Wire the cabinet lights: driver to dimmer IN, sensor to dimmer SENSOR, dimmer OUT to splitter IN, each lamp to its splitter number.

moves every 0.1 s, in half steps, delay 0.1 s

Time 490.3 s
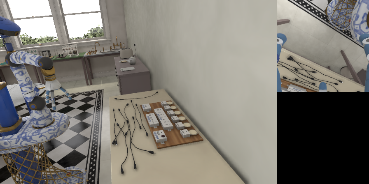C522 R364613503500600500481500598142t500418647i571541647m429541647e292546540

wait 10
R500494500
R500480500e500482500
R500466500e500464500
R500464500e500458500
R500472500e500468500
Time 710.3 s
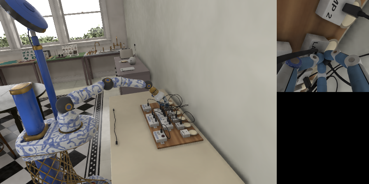C522 R548677589560579506579439506004t500494644i511504646m488504646e433611566

R500506500t500508496i482492490m518493490
R498510500
R498512498t500507496m518492490
R500514498t500507496
R500518500
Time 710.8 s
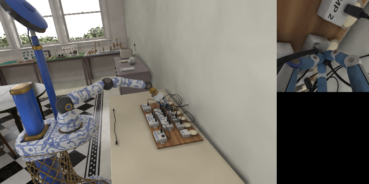C522 R547678589561579506579439506003t500495643i511504646m489504646e432611567

R500518500i481492489
hold
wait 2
R502504498t500504498i484493491m516493491
R500500500t500496501i492498496m508498496
R500498500t500488503i502504500m499503500
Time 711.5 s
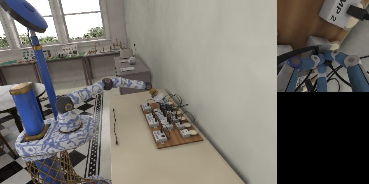C522 R547679589561579506579439506002t500496643i511504646m489504646e432612567

R500498500t500486504i505506501m495505501
R498494500t500486504i505506501m495506501
R496488500t500486504i504505501m496505501
R492478497t500487503i502501500m498502500
R486466497t500488503i502501500m499501500
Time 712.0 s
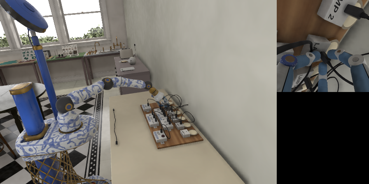C522 R547678589560579506579439506018t500486645i516509647m484509647e432610567

R472442498m498500500
R456422495500502502500t500501500e452432523
R444402494504506506500t500505499m499500500e443420518
R436392494507510510500e443416510
R426392493515520521500t500503499e452420497
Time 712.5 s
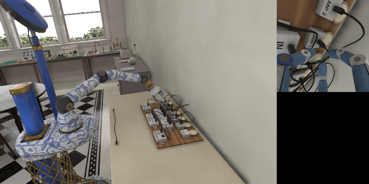C522 R538661588559580506580441504029t500476648i518511647m481510647e422595571

R416402495524530532500e463430488
R404426496529536540500
R390452497531538542500
R378482500531540544500
R375508504531540544500e453454489
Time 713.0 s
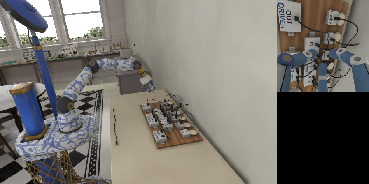C522 R514640588538592514590467471027t500479647i518511647m481510647e410575568

R379528506531540544500e457460489
R379536506533540546500e461460483
R377538504533538546500e463460478
R377538504533538544500e466462474
R377538504533538544500e470464472
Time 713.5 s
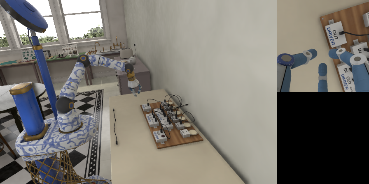C522 R480646590509594533577515438027t500479647i518511647m481510647e397562564

R377540504533538544500
R377542506533538544500
R379544506531538544500e490480475
R383554508529536542500e500498496
R395564513528532536500e513516517
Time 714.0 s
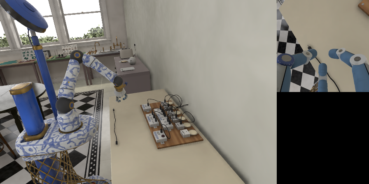C522 R446657592491579560537559428027t500479647i518511647m481510647e391554556

R419574519520522525500e521536539
R443580520511512517500e527554554
R469570518505504508500e523554552
R485556515e519548541
R495532508500500500500
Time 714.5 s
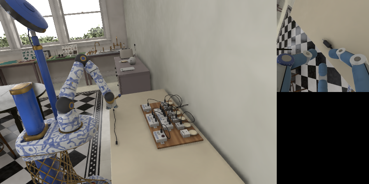C522 R427675597488567573511574434027t500479647i518511647m481511647e395563566

hold
R500500500
hold
R500500504
R499506522
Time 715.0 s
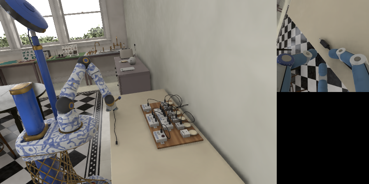C522 R426679598488567573511574434027t500479647i518511647m481511647e397567569

R499514540
R499522546
R499526540
R500524528
R499522514t500503500i497498500m503498500
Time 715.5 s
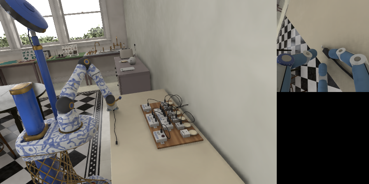C522 R426684607488567573511574434027t500479647i518511647m481511647e396571572

R500518504t500505500i495497500m505497500e501520516
R500516500t500505500m505497500
R500514500t500505500i495497500m505498500
R500514500t500505500i495499500m505499500
R500512502t500505500i495500501m505501501
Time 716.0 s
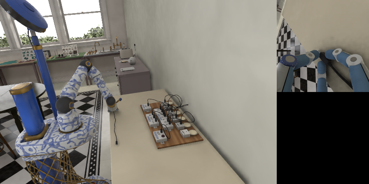C522 R426688609488567573511574434013t500484647i514505646m486504646e396575576

Rt500505500i500505501m501505501
Rt500503498i496503499m505504499
Rt500507496i490500496m510501496
Rt500510494i485497493m514498493
Ri485497493m515498493
Rt500510495
R500504502
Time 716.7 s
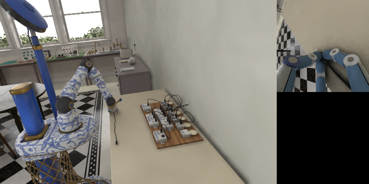C522 R426689609488567574511575434007t500489646i511501645m488501645e397576576

R500494502
R500480500
R500468500t500506497i485496492m515496493
R498462500t500504498m515495492
R500464500
